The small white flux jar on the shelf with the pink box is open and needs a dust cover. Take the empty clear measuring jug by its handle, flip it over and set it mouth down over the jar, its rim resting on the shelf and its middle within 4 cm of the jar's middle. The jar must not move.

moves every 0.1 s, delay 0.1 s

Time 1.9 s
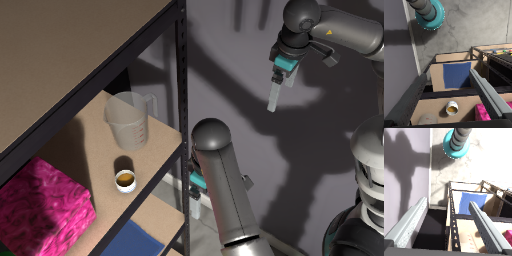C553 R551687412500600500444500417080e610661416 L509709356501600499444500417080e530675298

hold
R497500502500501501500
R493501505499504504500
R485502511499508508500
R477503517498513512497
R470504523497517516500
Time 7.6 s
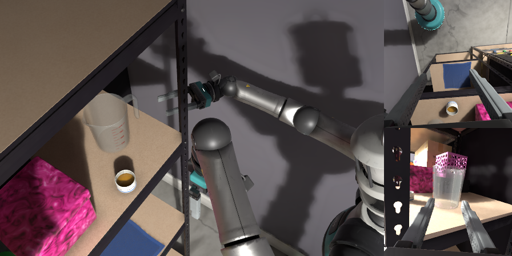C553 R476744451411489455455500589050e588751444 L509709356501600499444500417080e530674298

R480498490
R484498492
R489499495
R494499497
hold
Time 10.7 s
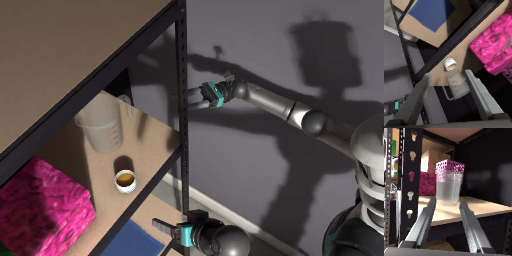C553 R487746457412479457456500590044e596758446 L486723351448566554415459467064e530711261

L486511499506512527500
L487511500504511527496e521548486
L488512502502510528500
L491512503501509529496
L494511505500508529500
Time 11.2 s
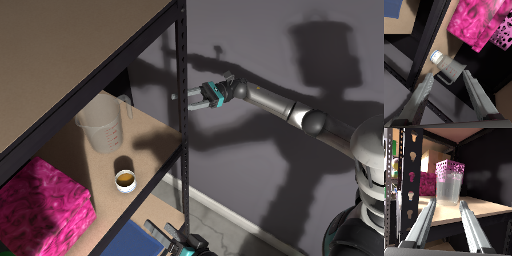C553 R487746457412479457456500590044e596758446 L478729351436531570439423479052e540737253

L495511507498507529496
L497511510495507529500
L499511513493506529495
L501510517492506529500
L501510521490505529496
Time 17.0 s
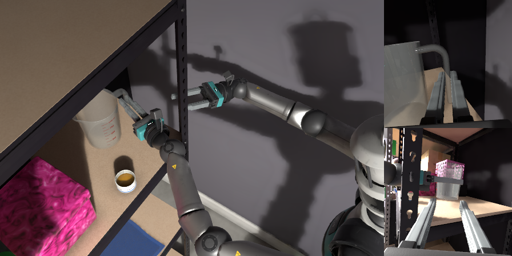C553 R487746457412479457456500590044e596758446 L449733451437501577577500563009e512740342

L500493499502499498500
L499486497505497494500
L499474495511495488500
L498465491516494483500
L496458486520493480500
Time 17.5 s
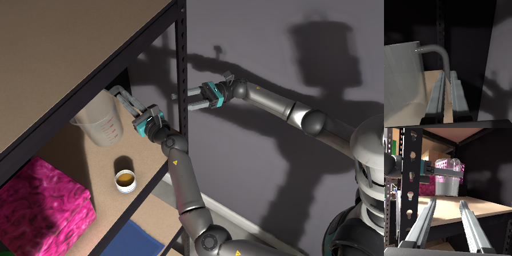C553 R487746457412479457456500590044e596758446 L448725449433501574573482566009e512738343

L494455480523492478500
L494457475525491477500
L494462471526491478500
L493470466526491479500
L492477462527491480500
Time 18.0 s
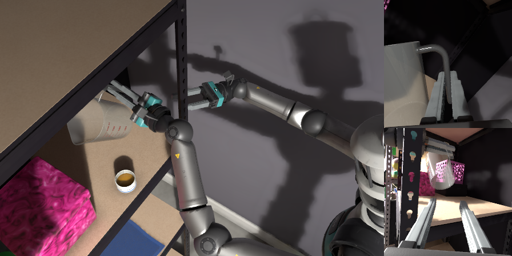C553 R487746457412479457456500590044e596758446 L445704437423501563544428554009e512735342

L493482459528492481500e500515494
L494488458529492482500
L494493456529491483500
L495496454530491484500
L496500453531492485500
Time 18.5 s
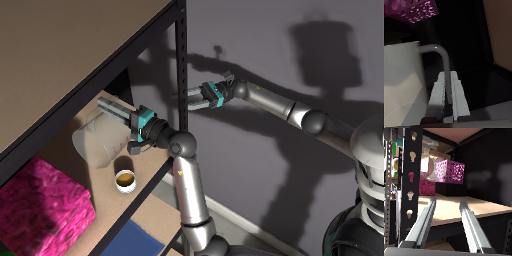C553 R487746457412479457456500590044e596758446 L442697414413500550507401511009e512743339

L497504454531492486500
L498508456531491487500
L500511458532491487500
L501515461533492489500
L501518464533492490500
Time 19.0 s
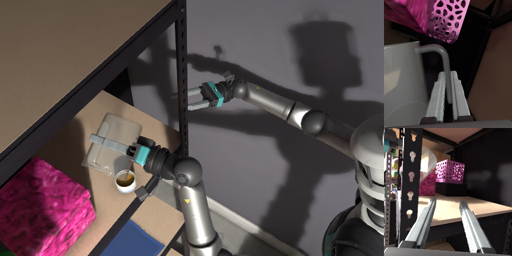C553 R487746457412479457456500590044e596758446 L441701389406498535484413453009e515757335

L502522469533492491500
L503526474534492492500
L504532479534492494500
L504537484534492495500
L503538490531492495500
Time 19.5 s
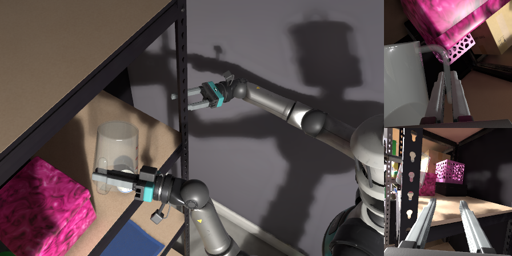C553 R487746457412479457456500590044e596758446 L442716374402496518485460410009e529773340

L503536495527493496500
L502528498520495498500
L501518500513498499500
L501508500
L501503500502500500500
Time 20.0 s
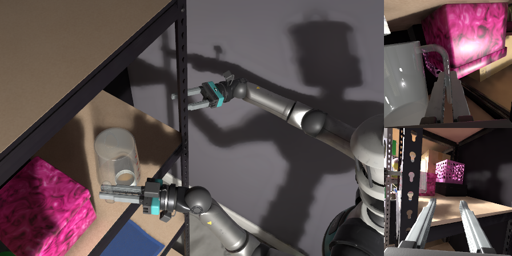C553 R487746457412479457456500590044e596758446 L443731372400496507494497400009e545782348

L500499500
L500499500501500500500
L500499500
hold
L500501501
L500503501
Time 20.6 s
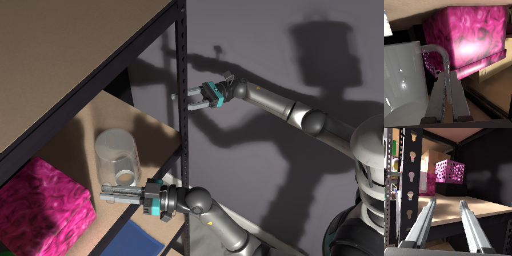C553 R487746457412479457456500590044e596758446 L443732372400496506494497400009e546782348

L501505501501500499500
L501505500
L501505500
L500505500
L500506501
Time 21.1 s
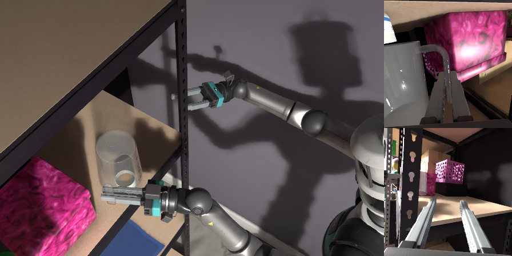C553 R487746457412479457456500590044e596758446 L443734372400497506494498400009e547783348

L500506500
L501505500
L500505500
L500505500
L500506500
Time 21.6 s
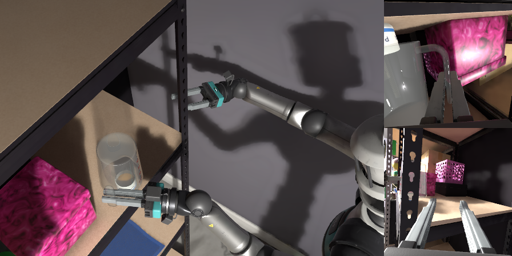C553 R487746457412479457456500590044e596758446 L443737372400497506494498400009e549784348

L500506500
L500506500
L500505500
L500505500
L500505500
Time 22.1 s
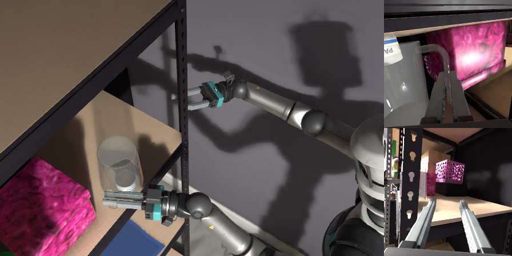C553 R487746457412479457456500590044e596758446 L443741372400497506494498400009e550785347

L501506500
L501506501
L500505501
L500505500
L500506500
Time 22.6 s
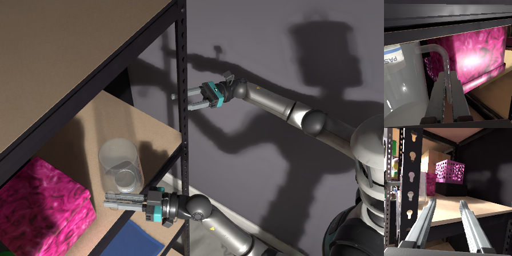C553 R487746457412479457456500590044e596758446 L443743372400497506494499400009e552786346

L500499500500500500500
hold
hold
hold
hold
hold
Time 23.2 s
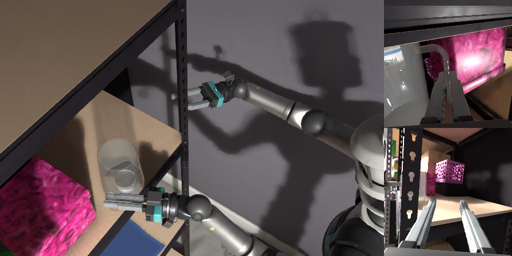C553 R487746457412479457456500590044e596758446 L443743372400497506494498400009e552786346

L500499500500500500522
hold
hold
L500501500500500500500
hold
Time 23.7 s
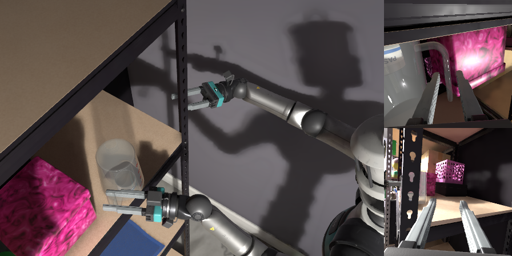C553 R487746457412479457456500590044e596758446 L443743372400497506494498400031e552786346

hold
L501500500
L504500500
L510500500
L518501499e509507493
L526501498e512510488
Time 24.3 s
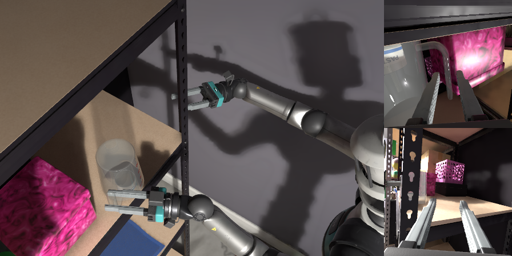C553 R487746457412479457456500590044e596758446 L445743372400497506494498400031e553787346

L533500497e516512487
L537500498e517512486
L534500498e517510488
L528500498e513507490
L519500499e507505491
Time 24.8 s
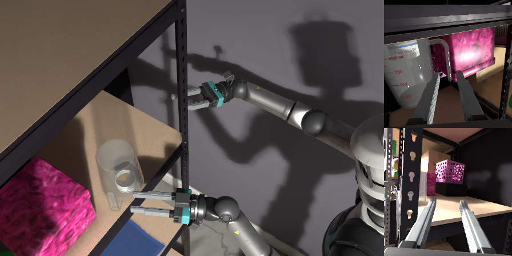C553 R487746457412479457456500590044e596758446 L462743371400497506494498400031e561793340

L512500500e502503492
L505500500
hold
hold
hold
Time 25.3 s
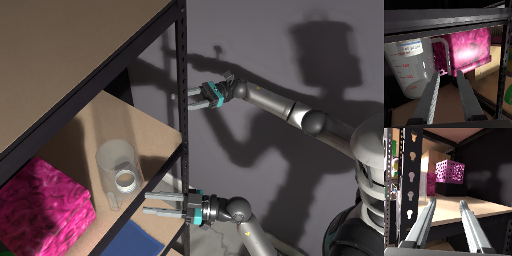C553 R487746457412479457456500590044e596758446 L468743370400497506494498400031e563794337

hold
hold
hold
hold
hold
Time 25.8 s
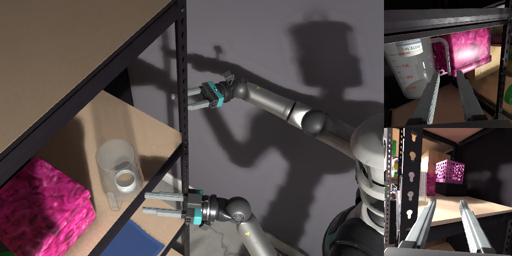C553 R487746457412479457456500590044e596758446 L468743370400497506494498400031e563794337

hold
hold
hold
hold
hold
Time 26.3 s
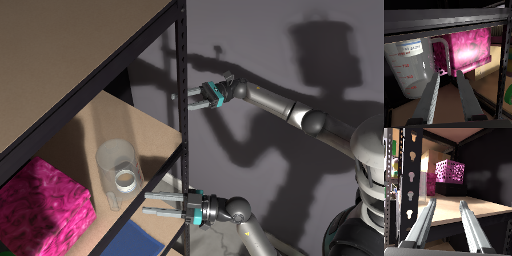C553 R487746457412479457456500590044e596758446 L468743370400497506494498400031e563794337

done
